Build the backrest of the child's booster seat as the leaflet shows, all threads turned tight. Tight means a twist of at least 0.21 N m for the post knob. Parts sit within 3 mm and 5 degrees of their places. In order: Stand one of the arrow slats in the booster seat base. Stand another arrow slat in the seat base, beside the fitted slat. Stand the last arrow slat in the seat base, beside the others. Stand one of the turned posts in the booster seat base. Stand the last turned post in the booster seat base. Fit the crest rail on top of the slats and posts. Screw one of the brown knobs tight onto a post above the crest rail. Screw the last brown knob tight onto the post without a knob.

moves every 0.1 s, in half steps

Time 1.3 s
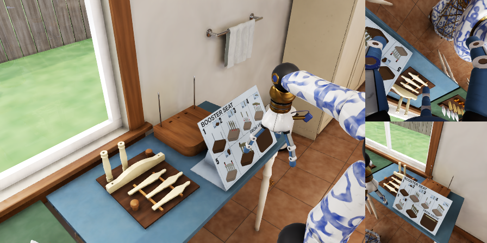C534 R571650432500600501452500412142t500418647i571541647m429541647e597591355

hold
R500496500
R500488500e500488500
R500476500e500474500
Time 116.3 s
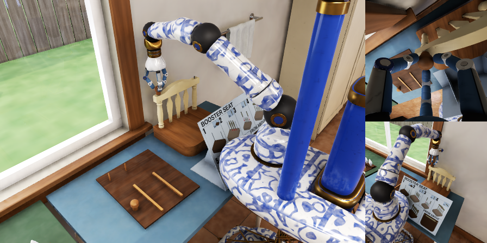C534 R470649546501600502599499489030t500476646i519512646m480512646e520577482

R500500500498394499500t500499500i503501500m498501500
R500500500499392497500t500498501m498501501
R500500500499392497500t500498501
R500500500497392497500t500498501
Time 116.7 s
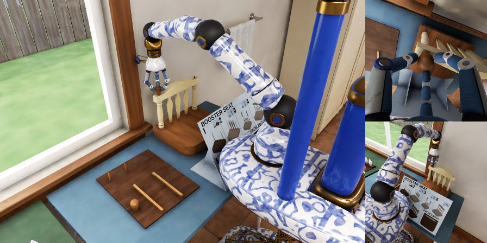C534 R470649546501600502576498565035t500475646i522513646m478513647e523575485

R502500501496392499500
R500500500498392499500i501500501
R501498498498392499500
R501498498499392497500
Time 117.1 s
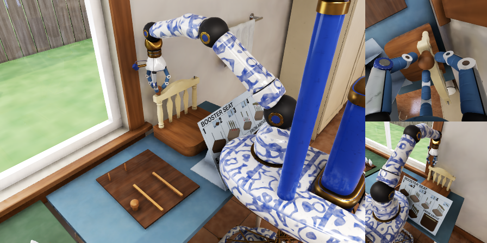C534 R470649546500600502503498600036t500474647i523513647m478513647e526574488

R500500500499392497500
R500500500497392497500
R502500501496392499500
R500500500498392499500
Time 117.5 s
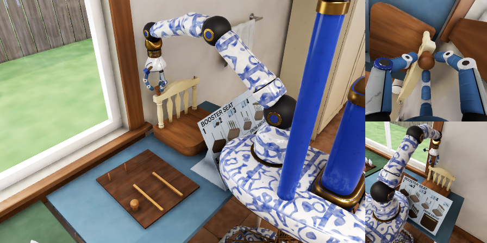C534 R470649546501600502428499570036t500474647i523513647m478513647e529574491

R500500500498392499500
R500500500499392497500
R500500500499392497500
R500500500499390497500
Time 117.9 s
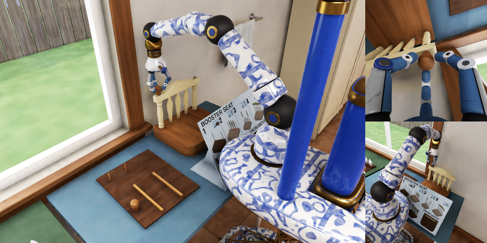C534 R470649546501600502400501494036t500474647i523513647m478513647e531574494

R500500500499392497500
R500500500496392499500
R501500498496392499500
R502500501498392499500
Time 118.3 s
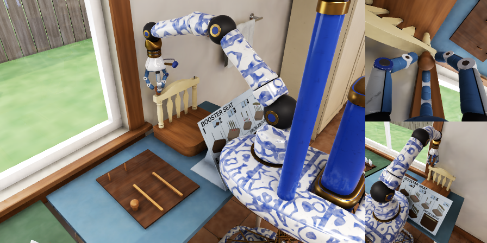C534 R470649546501600501437502422036t500474647i523513647m478513647e534575498

R500500500498392499500
R500500500499392497500
R501500498499392497500
R501500498498394499500
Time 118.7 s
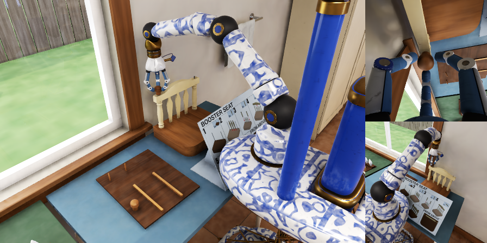C534 R470649546502600502514502401036t500474647i523513647m478513647e536576501

R500500500498410499500
R500500500500430500500
R500500500500460500500
hold
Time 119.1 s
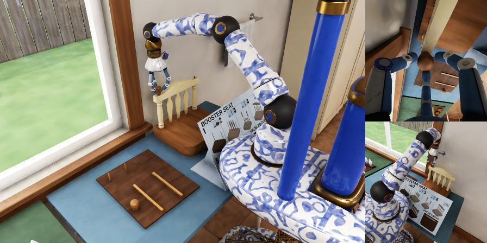C534 R470649546501600502555501416036t500474647i523513647m478513647e538577503

hold
hold
R501498498500504500500t500505500i495497500m505497500
R500498500500508500500
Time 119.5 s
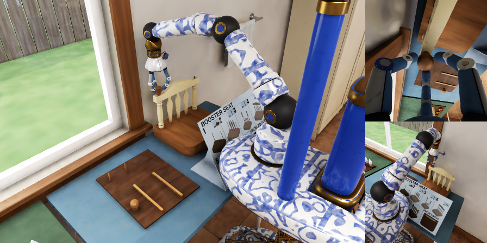C534 R470649546501600502553501415032t500476647i521512647m479512647e538577503

R500500500500518500500t500505500i495497500m505497500
R500500500500532500500t500502499i497499499m503498499
R500500500502554501500t500505497i493496496m507496496
R500500500501572503500t500509496i489494494m510493494
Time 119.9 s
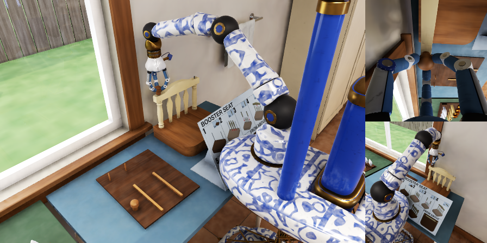C534 R470650546501600502523502403025t500478646i518510646m483511646e537576502

R500500500501590503500
R500498500502602501500t500510496i489495494m510492494
R500498500502608501500t500510496i487494494m512491493
R502498501501608503500t500512495i486493493m514490492
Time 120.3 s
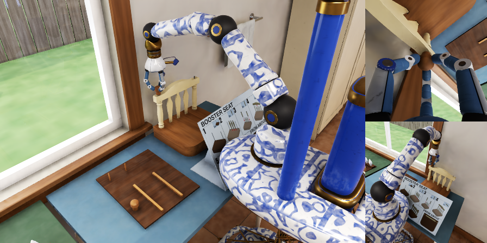C534 R470650546501600502448502414024t500479646i517510646m483511646e535575499

R502498501501608503500
R502498501502608501500m514489492
R502498501502608501500
R502496501502610501500
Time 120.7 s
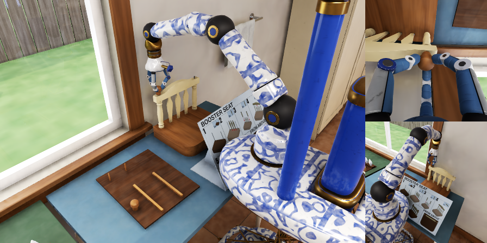C534 R470650546501600502402501480024t500480646i517510646m483511646e532574496

R502496501502610501500
R502498501501608503500
R502496501503608503500
R502496501502608501500
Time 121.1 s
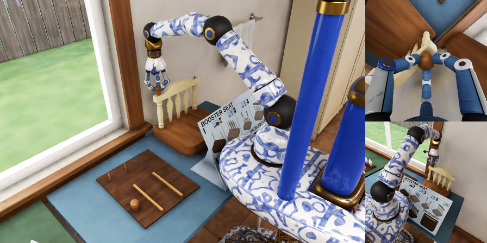C534 R470650546500600502419499559024t500480646i517510646m483511646e530574492

R502496501502608501500
R503496499502608501500
R503496499504610501500m513488492
R502496501504610501500
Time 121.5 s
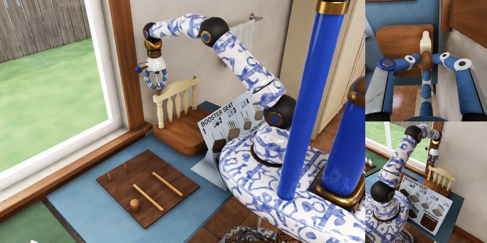C534 R470650546501600502489498599024t500480646i517510646m483511646e527574489

R502496501503608503500
R503496499501608503500
R503496499502608501500
R500496500502608501500
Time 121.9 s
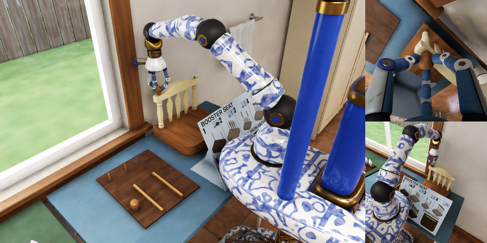C534 R470650546501600502566498575024t500479646i517510646m483510646e524575486

R500496500504608501500
R500496500504608501500
R500496500504608501500
R500496500501608503500
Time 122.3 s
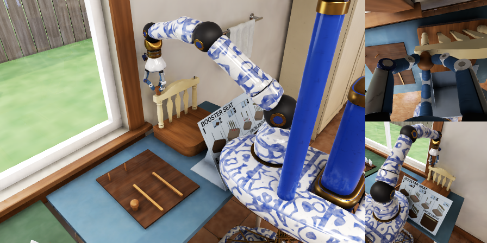C534 R470650546501600502600499503024t500479646i516510646m483510646e521576483

R500496500501608503500
R500494500504606501500
R500494500504590501500i488492494
R499494502502570501500
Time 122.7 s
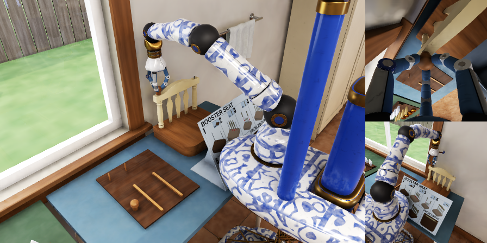C534 R470650546501600502576501435024t500479646i517510646m483510646e518577480

R499496502500540500500
hold
hold
R500496500500496500500t500509496i491493495m510491494
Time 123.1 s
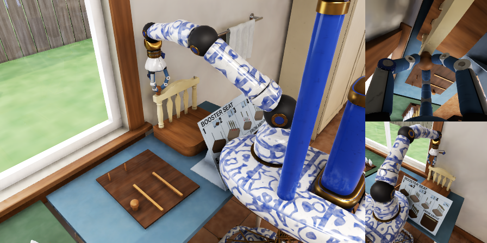C534 R470650546501600502568500427024t500479646i517510646m483510646e517578480

R502496501500492500500t500503499i497498499m504497499
R502496501500480500500t500499500i501500500m499500500
R500498500500466500500t500499500i501501500m499501500
R500500500500446500500t500498500i502501500m499501500
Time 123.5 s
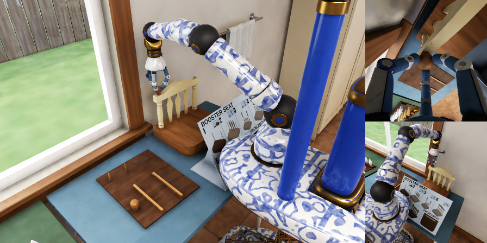C534 R470650546501600502581500442027t500478646i518511646m481511647e518577480

R500500500498428499500t500498500i502501500m499502500
R500500500499410497500t500497500i503501500m498502500
R500500500499398497500i503501500
R501500498497392497500i503501500m498501500
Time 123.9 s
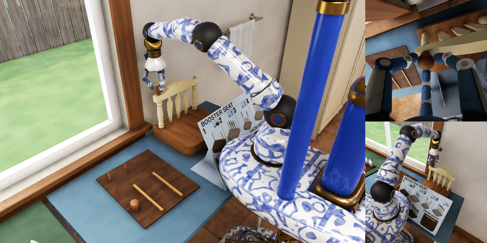C534 R470650546501600502600499509033t500475646i521512646m479512647e521576483

R502500501496392499500t500499500m498501500
R500500500498392499500
R501500498498392499500t500499500
R500500500499392497500i501500500
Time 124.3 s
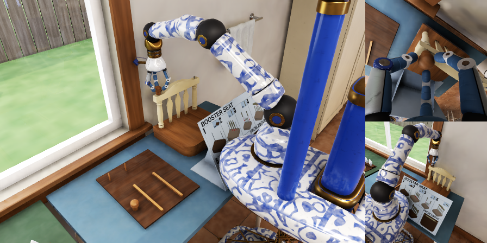C534 R470650546501600502561498579036t500474646i522513646m477513647e524575486

R500500500499392497500
R500498500496392499500
R502498501496392499500
R500500500498392499500
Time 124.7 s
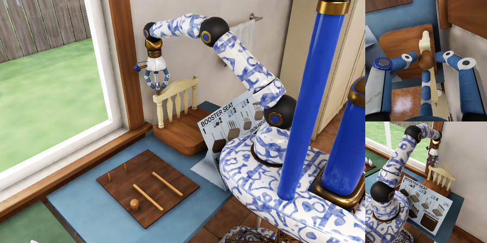C534 R470650546500600502482498598036t500474646i523513646m477513647e527574489

R501500498499392497500
R501500498499390497500
R500500500496392499500
R500500500496392499500
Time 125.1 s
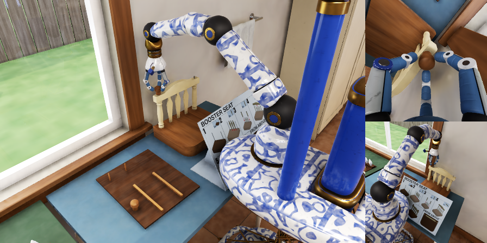C534 R470650546501600502415500553036t500474646i523513646m477513647e530574492

R500500500499392497500
R500500500499392497500
R500500500498392499500
R500500500498392499500
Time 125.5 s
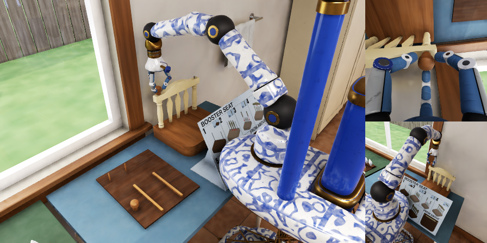C534 R470650546501600502404501474036t500474646i523513646m477513647e532574495

R500500500499392497500
R500500500499392497500
R500500500498392499500
R501500498498392499500
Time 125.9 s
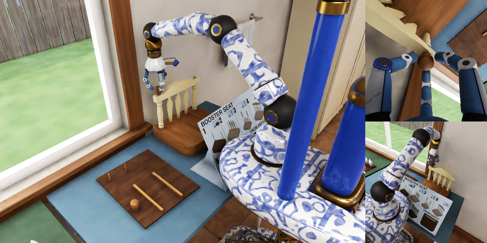C534 R470650546501600502454502411036t500474646i523513646m477513647e535575499

R500500500499392497500
R500500500499392497500
R500500500498394499500
R501498498498410499500
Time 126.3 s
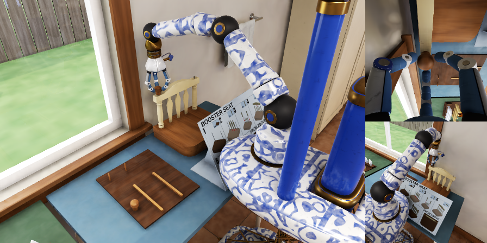C534 R470650546501600502532502405036t500474646i523513646m477513647e537576502

R500498500498430499500
R500500500498462499500
R502500501500488500500
hold
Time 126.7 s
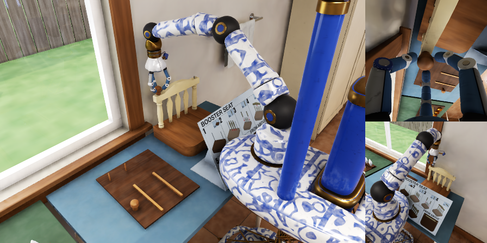C534 R470650546501600502554501416036t500474646i523513646m477513647e538577503

R500500500
Rt500502500i498499500m503498500
R500500500500502500500t500505500i496498500m505497500
R500498500500508500500
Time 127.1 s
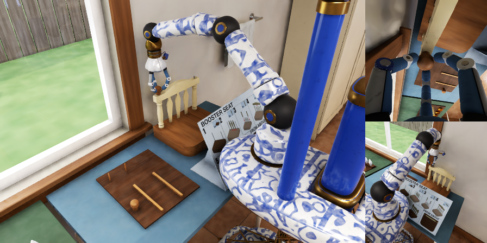C534 R470650546501600502553501415031t500476646i521512646m480512647e538577503

R500498500500520500500t500505500i496498500m504497500
R501500498500534500500t500501500i499500500m502499499
R501500498502552501500t500505498i494497497m507496496
R502500501502572501500t500509495i489494494m512493493
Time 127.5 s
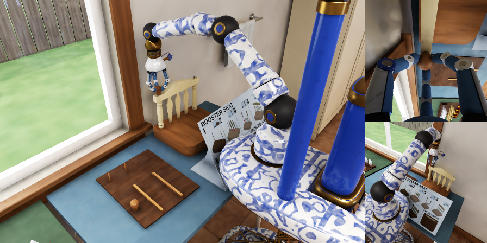C534 R470650546501600502523502403026t500478647i518510646m483511646e537576502

R502500501502590501500t500512494i488493493m513492493
R502498501502602501500i488493494m512491493
R502498501501608503500t500512495i487493494m513490493
R502498501501608503500
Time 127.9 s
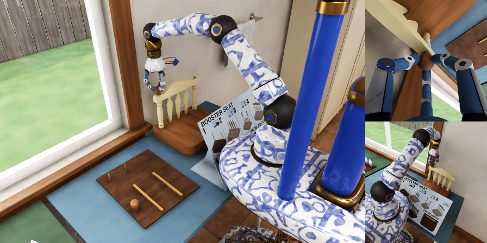C534 R470650546501600502448502414024t500479646i517510645m484511646e535575499

R502498501502608501500
R502498501502608501500i488492494m513489493
R503498499502608501500
R503496499502610501500
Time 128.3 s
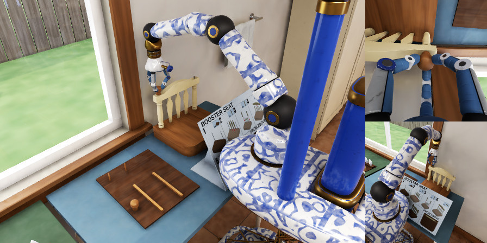C534 R470650546501600502402501480024t500479646i517510645m483511646e532574496

R503496499502610501500
R504498499502608501500
R504498499502608501500
R503496499502608501500
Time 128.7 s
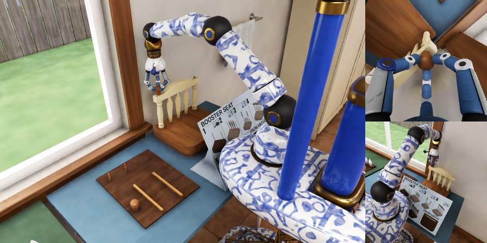C534 R470650546501600502419500559024t500479646i517510645m484511646e530574493

R503496499501608503500m513487491
R503496499501608503500
R503496499502608501500
R503496499502608501500
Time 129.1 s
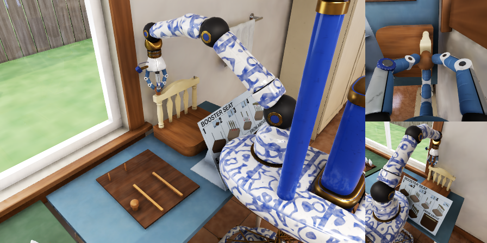C534 R470650547501600502489499599024t500479646i517510645m484510646e527574490

R503496499504610501500
R501496498504610501500
R501496498502608501500m512489493
R501496498501608503500
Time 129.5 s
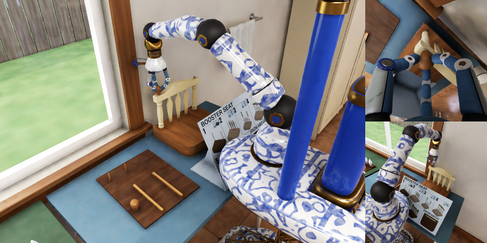C534 R470650546501600502566498575024t500479646i517510646m484510646e524575486

R501496498503608503500
R501496498504608501500
R500496500502608501500
R500496500501608503500
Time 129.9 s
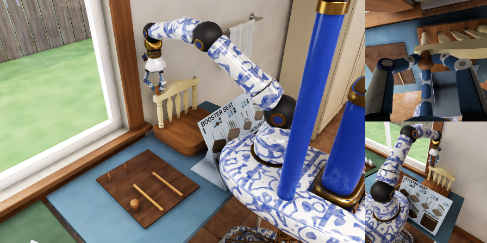C534 R470650546501600502600499503024t500479646i517510646m484510646e521576483

R500496500503608503500
R500496500504606501500
R500494500502592501500
R499494502502570501500m511488493
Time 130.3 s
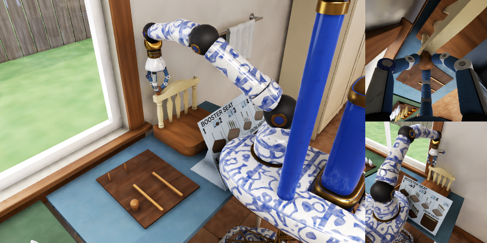C534 R470650546501600502576500435024t500479646i517510646m484510646e518577480

R499496502502538501500
hold
R502496501500502500500
hold
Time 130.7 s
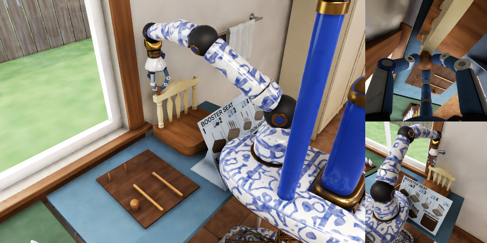C534 R470650546501600502568501427024t500479646i517510646m483509646e518578480

hold
R499496502500496500500t500509496i491494495m509491495
R499496502500492500500t500503499i497498499m503497499
R500498500500482500500t500499500i501500500m499500500
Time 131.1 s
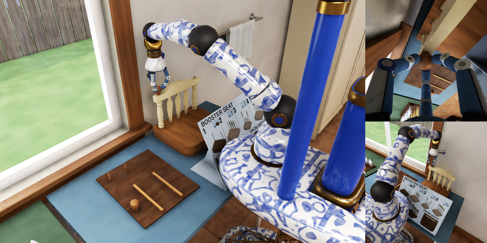C534 R470650546501600502571500430025t500479646i517510646m482510647e518578480

R500498500500466500500t500498500m499500500
R500500500500446500500t500498500i502500500m499501499
R500500500498428499500t500498500i502501500m499501499
R502500501499410497500t500498500i503501500m499502499
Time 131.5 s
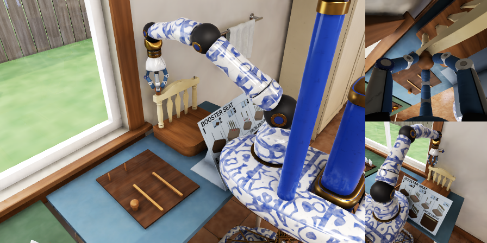C534 R470650546501600502595500469029t500476646i519511646m480511646e519577482

R502500501499398497500
R501500498499392497500m498501500
R500500500498392499500t500499500i502501500m498501500
R500500500496392499500
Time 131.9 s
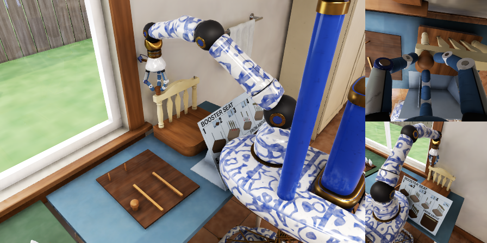C534 R470650546500600502588498548033t500475646i522512646m479512646e522575484

R500500500497392497500m498501501
R500500500499392497500
R500500500498392499500t500499501i501501501
R501500498498392499500
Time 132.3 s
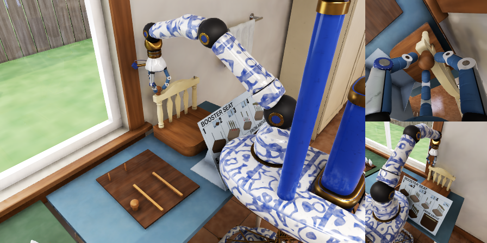C534 R470650546501600502523498597036t500474647i523513646m477513647e525574487

R500498500498392499500t500499500
R500498500497392497500
R500500500497392497500
R500502500498392499500
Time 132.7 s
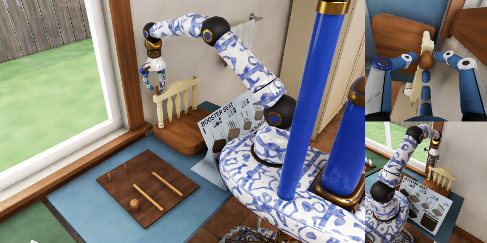C534 R470650546501600502444499583037t500473646i523513647m477513647e528574491

R501500498498392499500
R501498498499392497500
R500500500499392497500
R500500500496392499500
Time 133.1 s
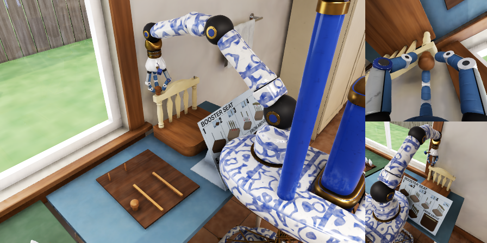C534 R470650546501600502401500515037t500473646i523513647m477513647e531574494

R500500500496392499500
R500500500499392497500
R500500500499392497500
R500500500498392499500
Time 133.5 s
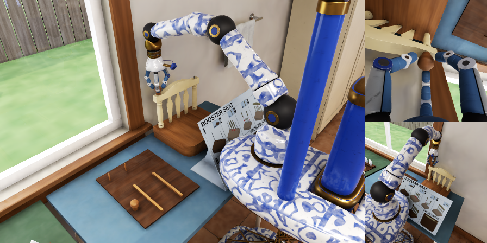C534 R470650546501600502422502437037t500473646i523513647m477513647e533575497

R500500500498392499500
R501500498498392499500
R500500500498392499500
R500500500499392497500
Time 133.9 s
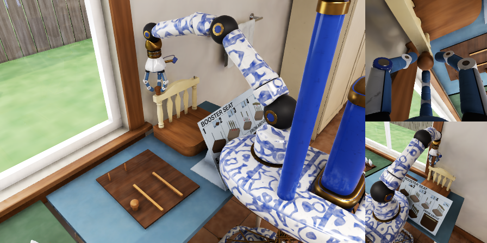C534 R470650546501600502494502400037t500473646i523513647m477513647e536576500

R500500500499394497500
R500500500498410499500
R502500501498430499500
R502500501500462500500
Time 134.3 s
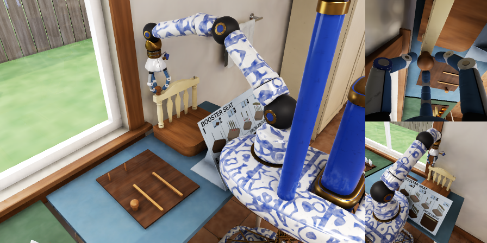C534 R470650546501600502553501415037t500473646i523513647m477513647e538577503

R501498498500488500500
hold
hold
R500500500500504500500t500502500i497498500m503499500
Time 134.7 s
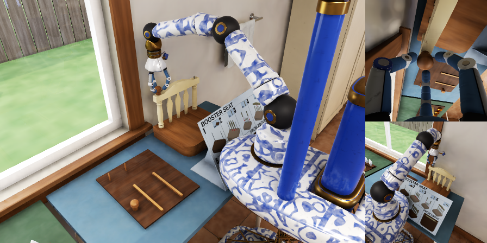C534 R470650546501600502554501416037t500473646i523513647m477513647e538577503

R500500500500508500500t500504500i495497500m505498500
R500500500500518500500t500504500i495497500
R500500500502532501500t500504501i495497500m505497500
R500500500502554501500t500501500i498499499m501499499
